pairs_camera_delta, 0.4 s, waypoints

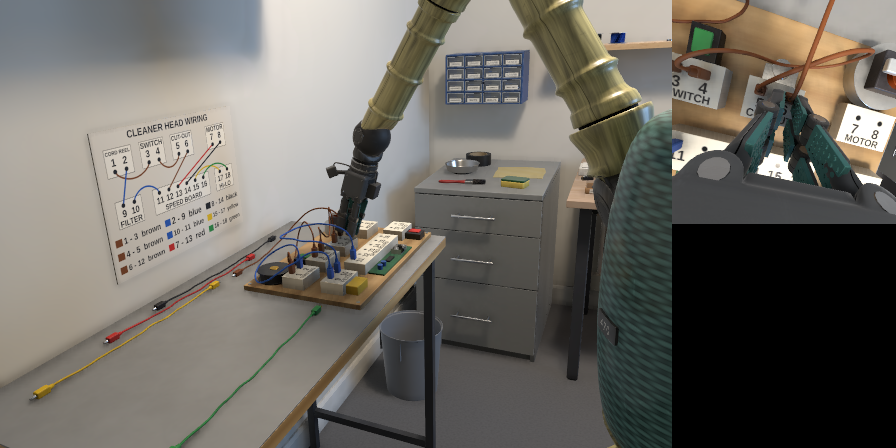R 30 5 1355, -22 88 41, 46 -28 84, 11. Camera 499, -6 -95 -31

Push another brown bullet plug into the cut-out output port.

position x=+1 y=+15 z=+5 rotation rx=-0.1 ry=+0.0 rz=-0.1 grip=-11
